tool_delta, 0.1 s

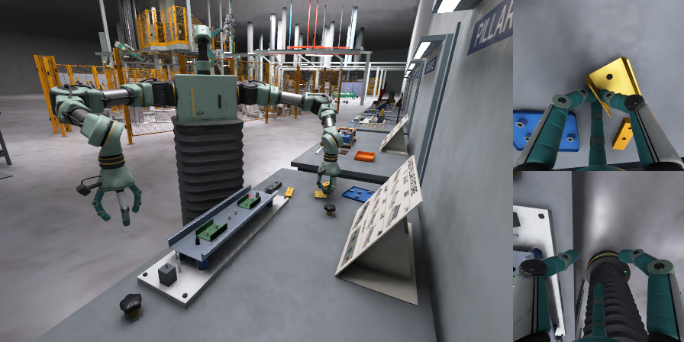R -384 357 632, 0 100 0, -62 0 79, 69, tips 0 -42 147, 37 21 147, -37 21 146. L 328 463 1046, 0 100 0, -98 0 20, 0, tips 0 8 146, 7 -5 144, -3 -5 145. Base. Camera 492, 0 33 94, 100 -1 0

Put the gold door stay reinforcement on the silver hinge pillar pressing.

R500500500500500500501t500500500i500500500m500500500 L511508441500500501523t500477484i477515481m525518477 B500500500
